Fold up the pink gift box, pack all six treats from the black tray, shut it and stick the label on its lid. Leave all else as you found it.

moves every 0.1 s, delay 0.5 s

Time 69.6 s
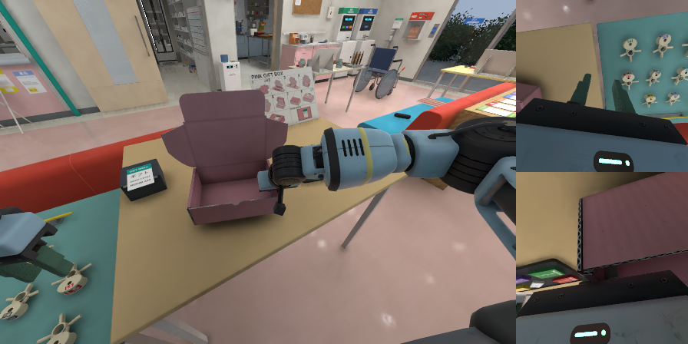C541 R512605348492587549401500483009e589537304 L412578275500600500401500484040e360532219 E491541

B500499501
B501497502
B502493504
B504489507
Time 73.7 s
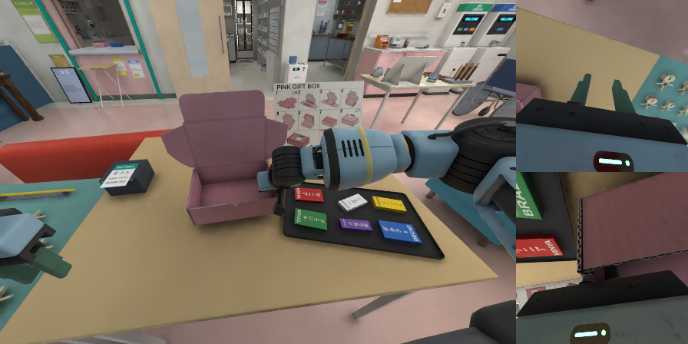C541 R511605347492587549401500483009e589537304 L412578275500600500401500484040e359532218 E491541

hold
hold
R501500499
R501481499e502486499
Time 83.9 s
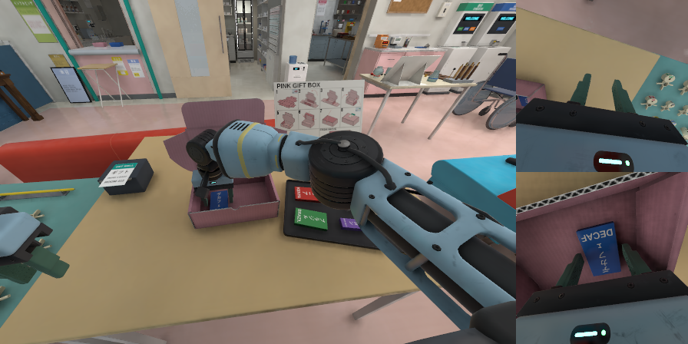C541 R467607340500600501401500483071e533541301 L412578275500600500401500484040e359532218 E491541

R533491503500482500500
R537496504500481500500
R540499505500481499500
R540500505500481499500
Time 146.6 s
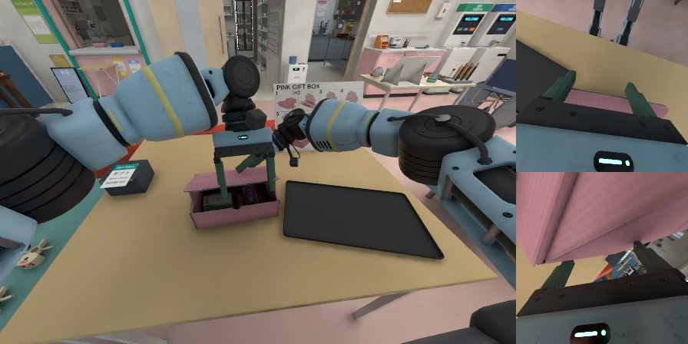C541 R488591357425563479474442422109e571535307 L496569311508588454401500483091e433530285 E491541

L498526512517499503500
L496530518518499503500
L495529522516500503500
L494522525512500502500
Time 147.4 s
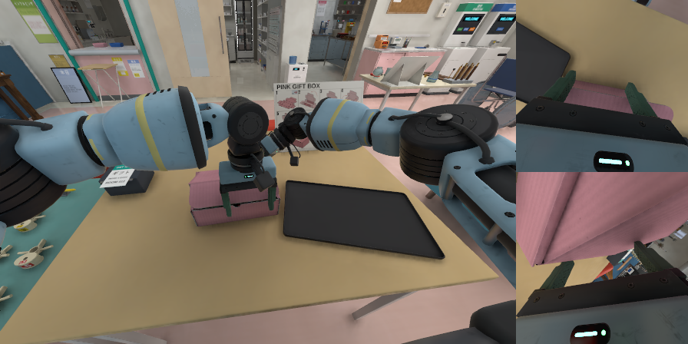C541 R489590358425563480474444422110e571534307 L495587313501600492401500483091e425530284 E491541

L498500508
hold
hold
hold
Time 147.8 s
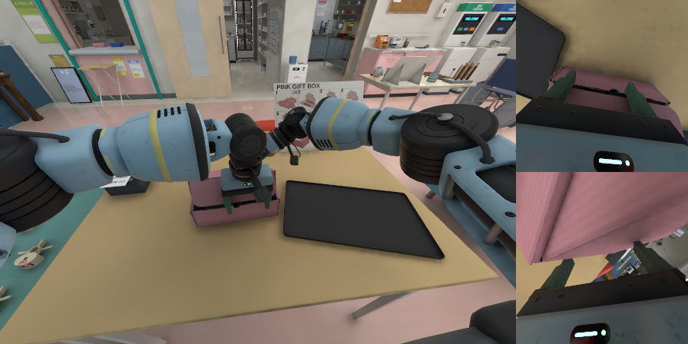C541 R488590357424562479474442423108e571534307 L494594322500600500401500483090e427533284 E491541

R500506497504500500500
R500507496508500500500
R500508496511500500500
R500508496513499500500
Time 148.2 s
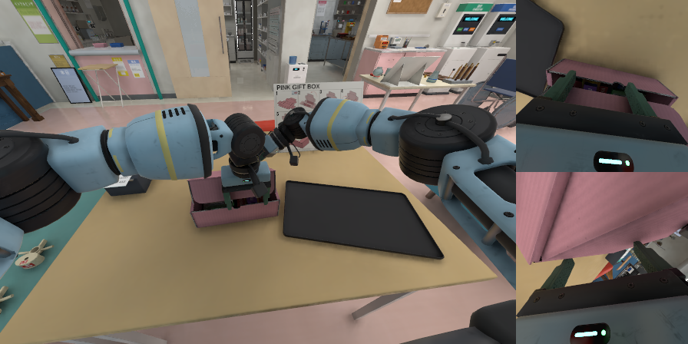C541 R488590357424562479474442423108e571535307 L493595325500600500401500483090e427533284 E491541

R501508496514499501500
R501507497514499501500 L500499500
R501506498511499501500 L501499494
R501505498509500501500 L502496488
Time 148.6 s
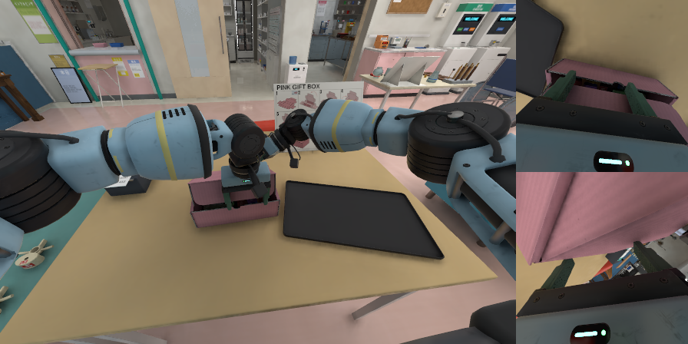C541 R488591357423562486473448419108e575533306 L493595325500600500401500483090e427533285 E491541

R500506499513500501500 L502488489
R500508499517500502500 L499481491500501501500
R501508498519500502500 L489475490503506504500
R501508499519500502500 L477473487506512508500
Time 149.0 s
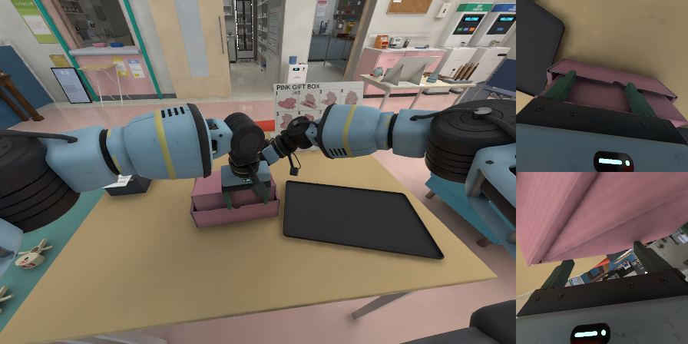C541 R488593356422562496475463410108e581532305 L493594324500600500401500483090e427533284 E491541

R500506500517500502500 L468477488507514510500e480475490
R500503501514500502500 L464483492506514510500e476479488
R501492504509500500500 L460490498506515510500e473485487
R500481507504499498500 L456495502507515510497
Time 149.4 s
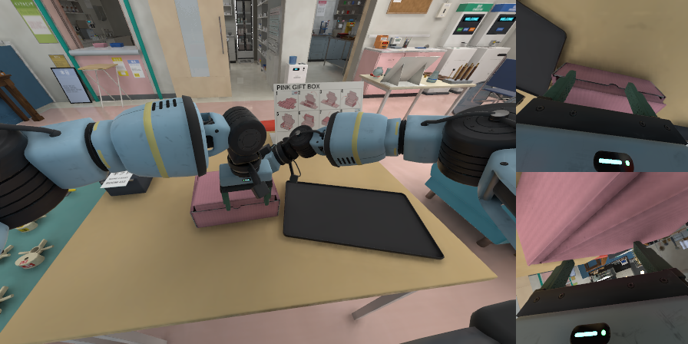C541 R488596355420559510476483404108e587533304 L492587319498600503401498486090e424528283 E491541

R498475505501497493500 L454497503507514510500
R501479500500495486500 L453498503507514510497
R506483499500494483500 L453498504507514510497
R509486499499495483497 L454498504507514510497e469495479
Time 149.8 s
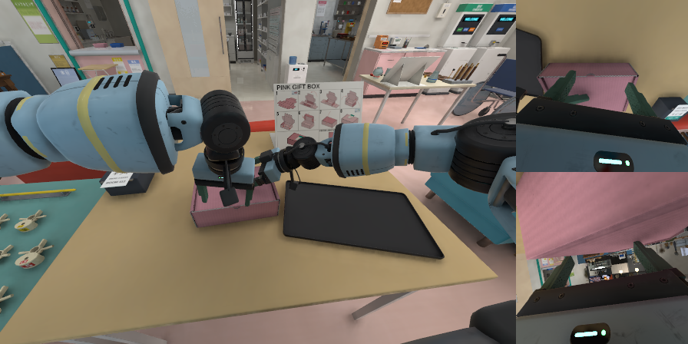C541 R489595355418553520476500403108e591535303 L477579316485598515402484507090e413519278 E491541

R513490499499495483500 L455499504507514511497e469495477
R516492499499494482497 L454498504507515511497e467499474
R519494500499494482500e488486497 L454498504507515510497e467502471
R521496500499494483497e493493498 L454498504508514510497e467504469
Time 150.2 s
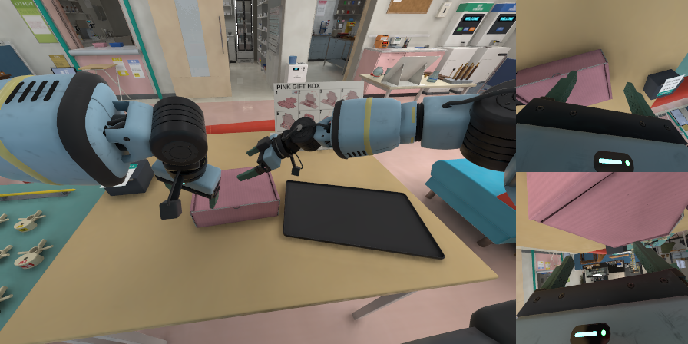C541 R490585356427566516483505402108e585520302 L457577317476592530409468525084e399518271 E491541

R524498500499495483500e495496499 L456498504508514510497e468507467
R525499499499495483497e495497500 L456498504507514510497e469509464
R525498500499494483500e494498500 L455497504507514510497e470511462
R525498500499494483497e493499501 L455497504507514510497e471514459
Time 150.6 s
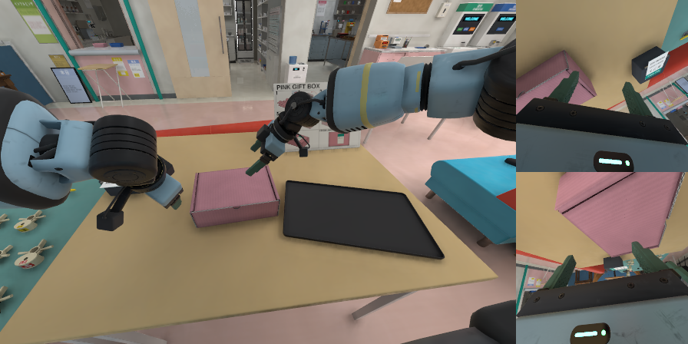C541 R496582356445583509493506400102e578509300 L437577319470584545422451540078e385517259 E491541

R526498500499494483500e494500501 L456498504507514510497e473516457
R527499500499495482497e494502502 L456498504508514510497e477518455
R526498500499495482500e493502502 L459499505508515510497e481521456
R524498500499495484497e493502502 L463503507507515510497e485525462
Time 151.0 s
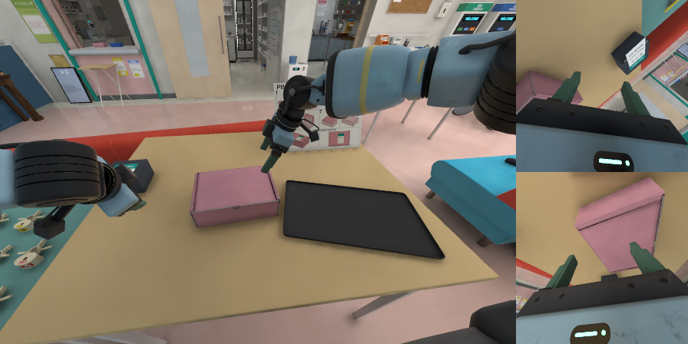C541 R507580356467594504503506400096e577508299 L417576321470574560440436548072e371521244 E491541

R515498500499496490500e497502501 L471511513507514510497
R505499500499499496497e498502501 L480518519508514510497
R501500501e498500500 L489525525508514510497
R500501500500500500497 L495529526507513509497
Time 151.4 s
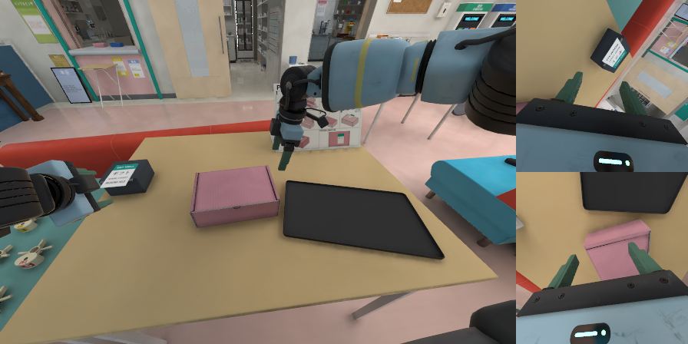C541 R519579356492600501513502401090e574508300 L398575323475562574462423551066e361529225 E491541

L500520516504509505497
R500500500500500500497 L501507505501504501497
L501500501500500500497
R500500500500500500497 L501500500500499500497
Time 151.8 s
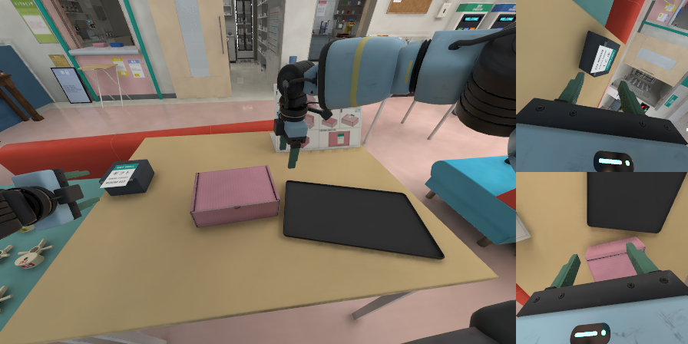C541 R523579356501600500516500401084e573509300 L389582331483550585485414548060e359536219 E491541

L501500500500500500497
R499500500500500500497 L500500500500500500497
L500500500500500500497
R500500500500500501497 L500500500500500500497
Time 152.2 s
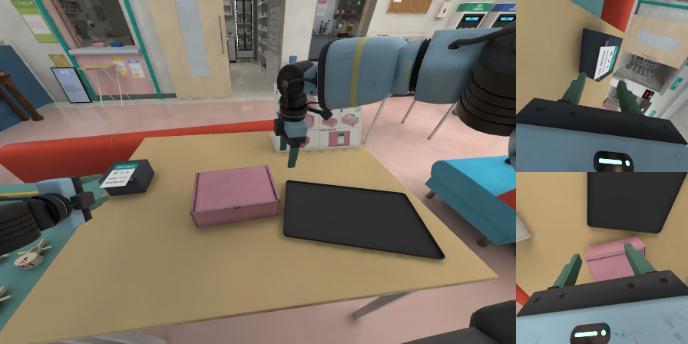C541 R523579356501600500516500401075e573509300 L389587335487547588493411546053e360538222 E491541

L500500500500500500497
R500500500500500500497 L500500500500500500497
L500500500500500500497
R500500500500500500497 L499501500500500500497
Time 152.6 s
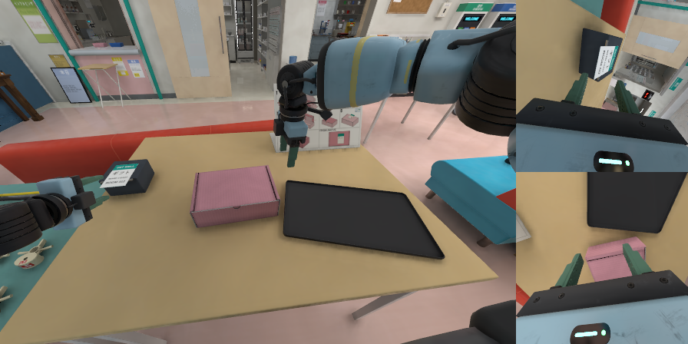C541 R522579356501600500516500401072e573509300 L389587335487546588494411546048e360538222 E491541

L500500500500500500497
R500500500500500500497 L500500500500500500497
R500500500 L500500500500500500497
R500500500500500500497 L500500500500500500497
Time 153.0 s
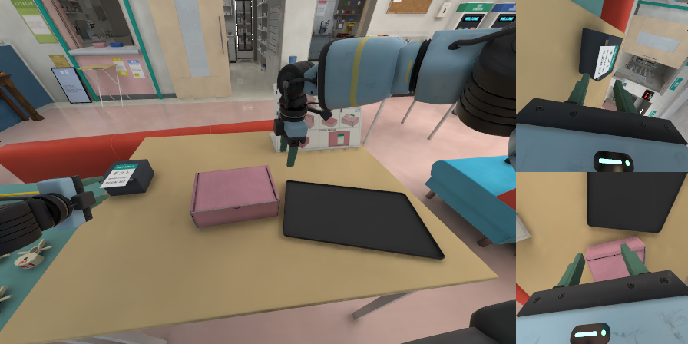C541 R522579356501600500516500401066e573509300 L389587335488546588494411546042e360538222 E491541

L500500500500500500497
R500500500500500500497 L500500500500500500497
L500500500500500500497
R500500500500500500497
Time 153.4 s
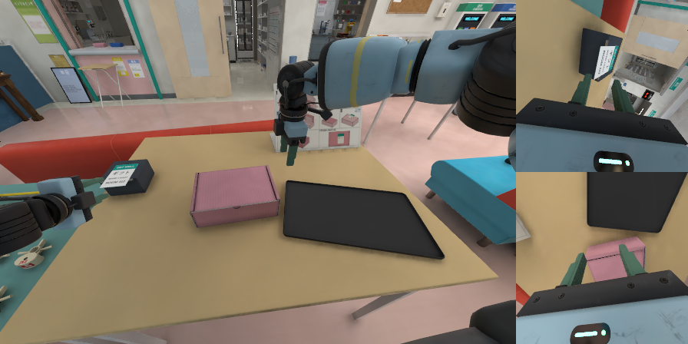C541 R522579356501600500516500401060e573509300 L389587335488546588494411546036e360538222 E491541

hold
R500500500500500500497
hold
R500500500500500500497
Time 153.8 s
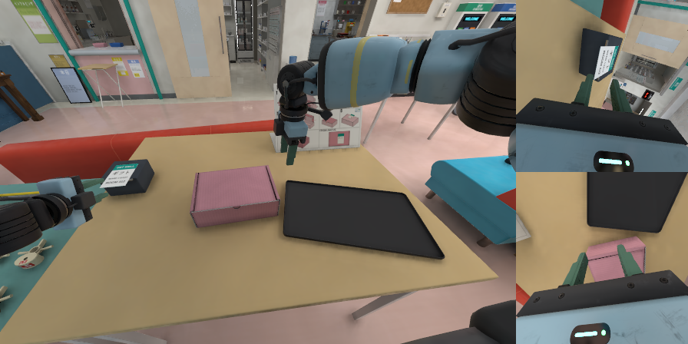C541 R522579356501600500516500401054e573509300 L389587335488546588494411546030e360538222 E491541

hold
R500500500500500500497
hold
R500500500500500500497
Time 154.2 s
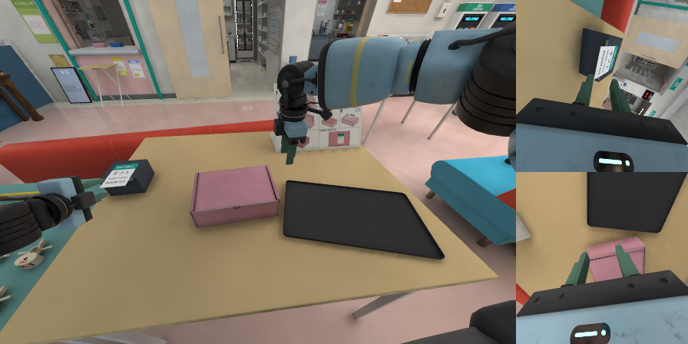C541 R522579356501600500516500401048e573509300 L389587335488546588494411546030e360538222 E491541

hold
R500500500500500500497
hold
R500500500500500500497
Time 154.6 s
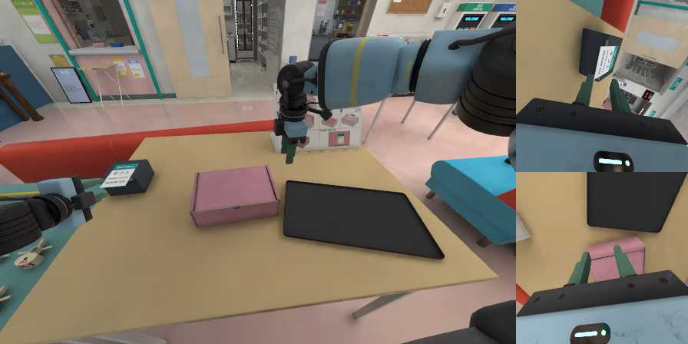C541 R522579356501600500516500401042e573509300 L389587335488546588494411546030e360538222 E491541

hold
R500500500500500500497
hold
R500500500500500500497
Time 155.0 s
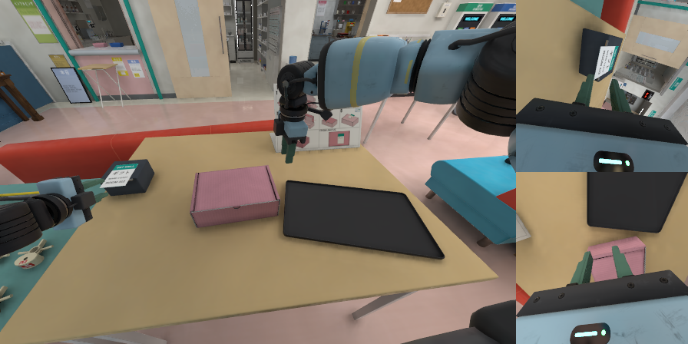C541 R522579356501600500516500401036e573509300 L389587335488546588494411546030e360538222 E491541

hold
R500500500500500500497
hold
R500500500500500500497
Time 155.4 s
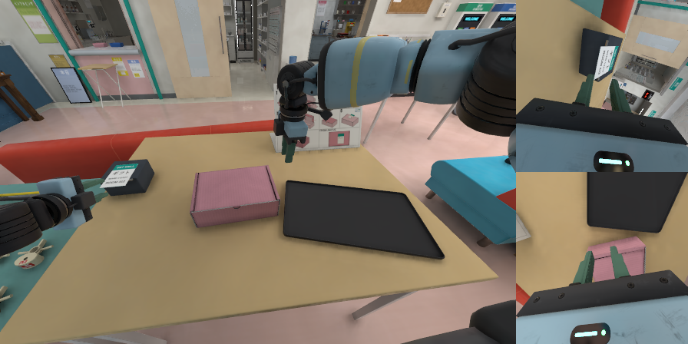C541 R522579356501600500516500401030e573509300 L389587335488546588494411546030e360538222 E491541

hold
R500500500500500500497
hold
R500500500500500500497 L499502501
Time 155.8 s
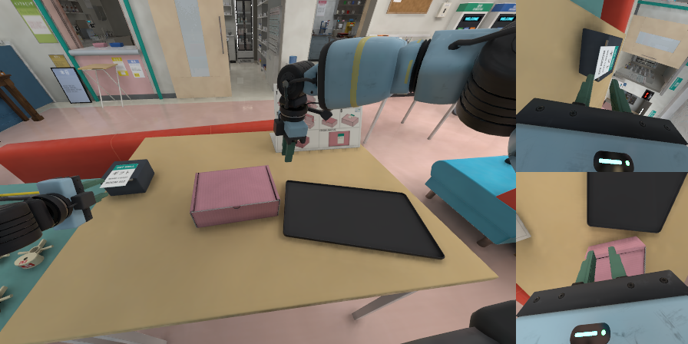C541 R522579356501600500516500401021e573509300 L389587335488546588494411546030e360538222 E491541

L494513508
L489524516
L490522521
L495512520
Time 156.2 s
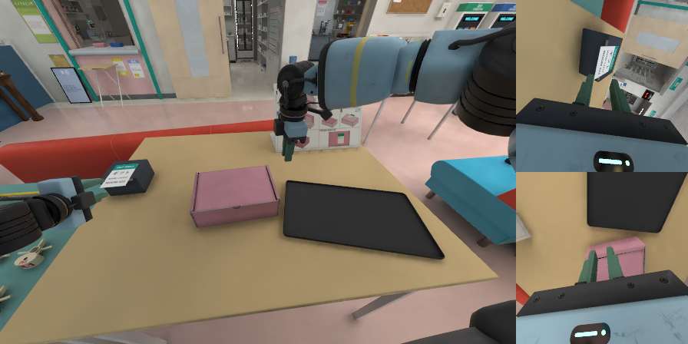C541 R522579356501600500516500401018e573509300 L389587335488546588494411546030e360538222 E491541

L498504517
L498500512
L499500507
hold
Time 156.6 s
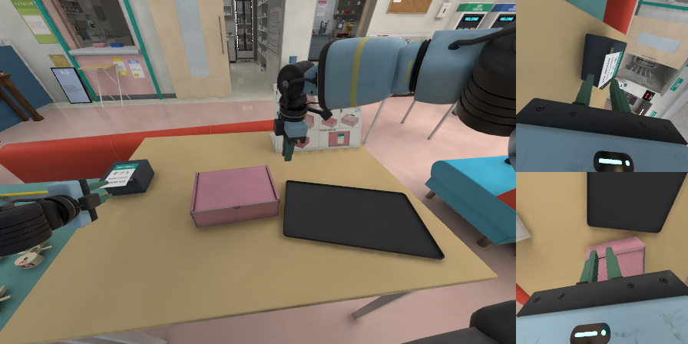C541 R522579356501600500516500401015e573509300 L385594341488547588494412546030e361540227 E491541

hold
L500499499499500499470
hold
L500500500500500500500
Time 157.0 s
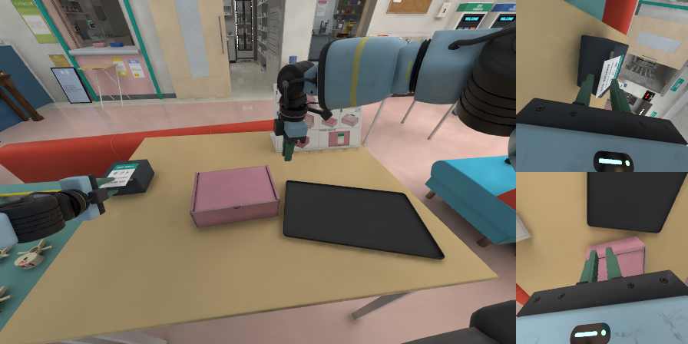C541 R522579356501600500516500401015e573509300 L384595346488546588494411546030e363540232 E491541

hold
L500500500
L499500501
L499491503
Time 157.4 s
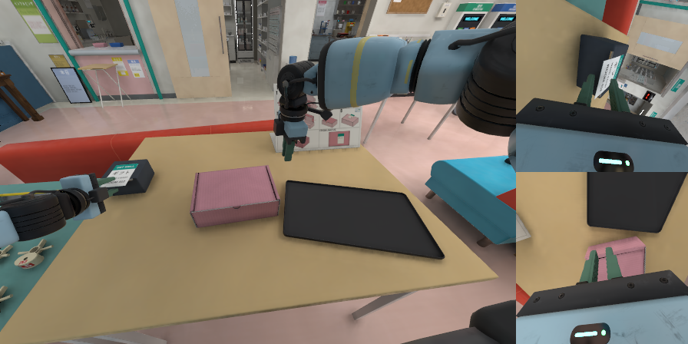C541 R522579356501600500516500401015e573509300 L385595346488547587493412547013e363540232 E491541

L499483505
L499476507e501485503
L499477507e503485502
L499475506e502486501
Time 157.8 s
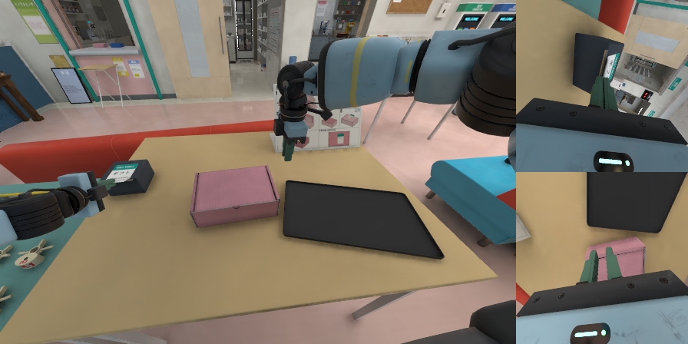C541 R522579356501600500516500401015e573509300 L384593347488545588494411545000e363540232 E491541

L499468504e501483497
L500461502e499487493
L501471500e499494495
hold
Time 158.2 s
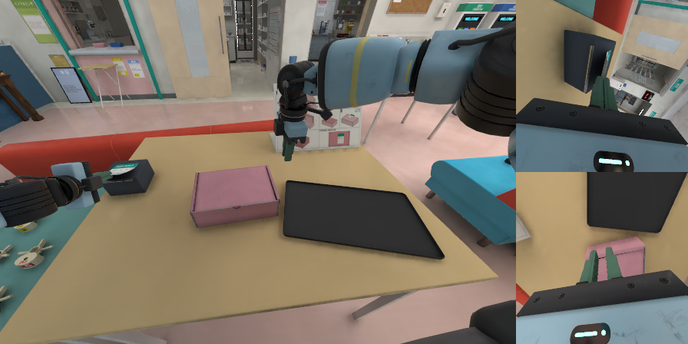C541 R522579356501600500516500401015e573509300 L384584349488547587493412546000e363534232 E491541

hold
hold
R501500499 L522499496
R502500499500499501500e505503501 L545499491
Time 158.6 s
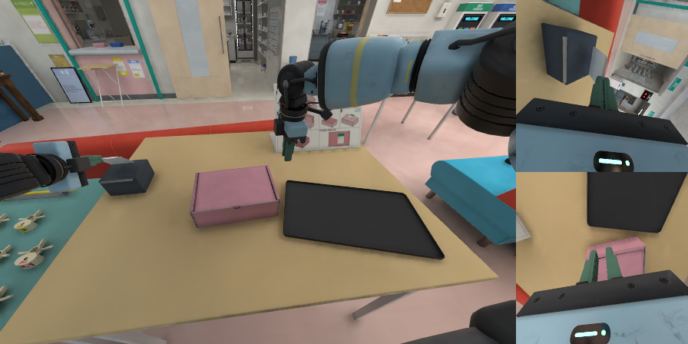C541 R522579356501600500516500401015e573509300 L384571350488547587493412547000e363529231 E491541

Re506504501 L556498489
L555499490500499500500
L554499490
L553500490e516492527
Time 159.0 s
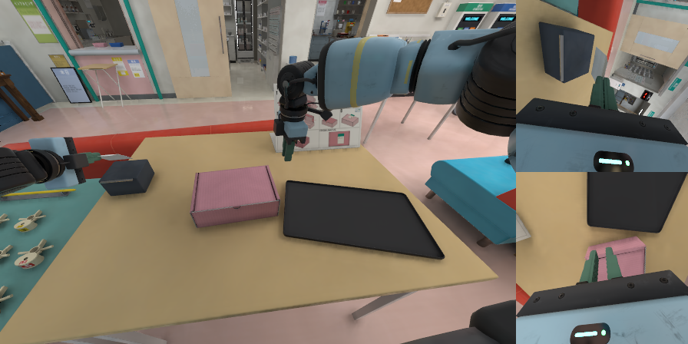C541 R523579356501600500516500401015e574509300 L387571349488547587493412547000e364530231 E491541

L554499490
L554498490
L554500489
L554499489500499500500e531491535
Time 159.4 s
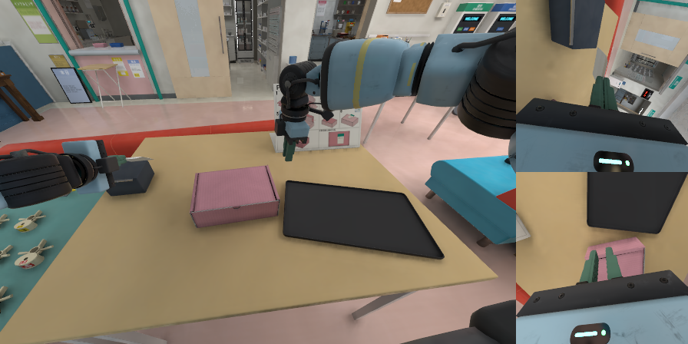C541 R523579356500600500517500401015e575510300 L411570345487547587493412546000e367529240 E491541

L554499490
L554499490
L554501492e542497533
L554503495e548497532
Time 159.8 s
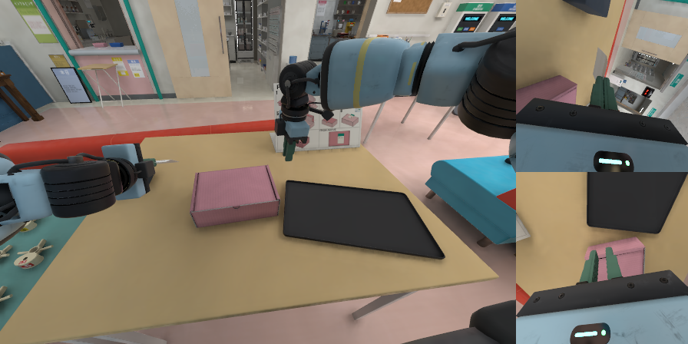C541 R523579356500600500517500401015e575510300 L434569340487547587493412546000e377525253 E491541

L554505501e551502530
L553508506500499501500e551506527
L552511509e553508523
L549510510500500500500
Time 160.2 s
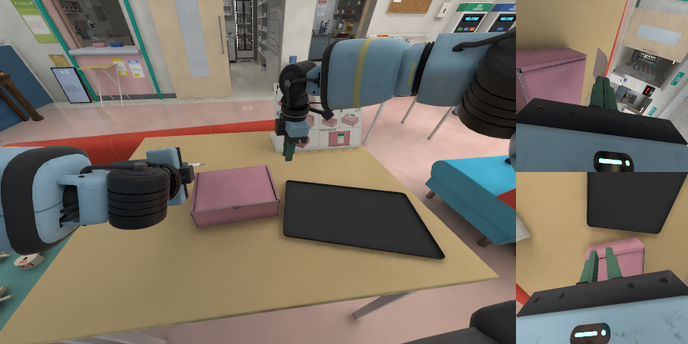C541 R523579356500600500517500401015e575510300 L458569336486547587492412546000e393523268 E491541

L531506506
hold
L499500500
hold
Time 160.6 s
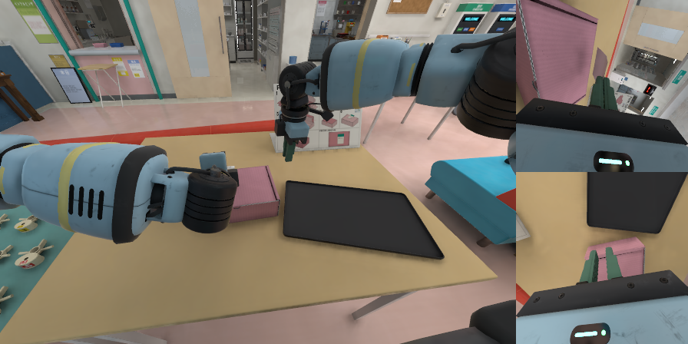C541 R523579356500600500517500401015e575510300 L481573338485547587493412546000e415525280 E491541

hold
hold
R501500500
L500500501
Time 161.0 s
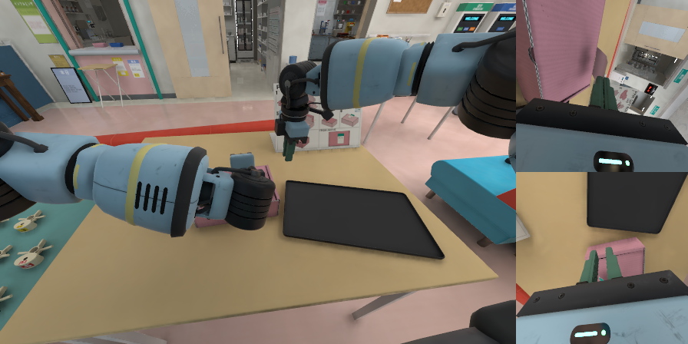C541 R523579356500600500517500401015e575510300 L489574339485547587492412546000e423527283 E491541

hold
hold
hold
R478504502 L500510500
R456508504 L501519500500501500500
